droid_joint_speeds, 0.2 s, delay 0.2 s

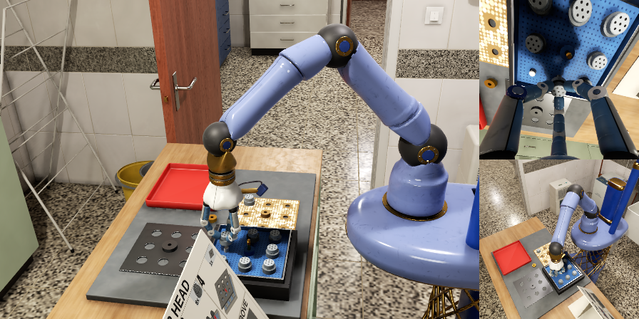R joints -6 35 24 93 -17 54 -38, 518 197 111, 1 0 -100, 28 96 1, 19, tips 0 -18 146, 14 8 147, -15 9 146. Torso joints 565. Base. Camera 287 1148 841, 17 -86 -48, -98 -17 -5

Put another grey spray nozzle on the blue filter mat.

[-0.02, 0.08, -0.03, 0.01, -0.03, -0.09, 0.02, 0.97, 0.000, 0.000, 0.000, 0.000, 0.000, 0.000, 0.000, 0.000, 0.000, 0.000, 0.000, 0.000, 0.00]
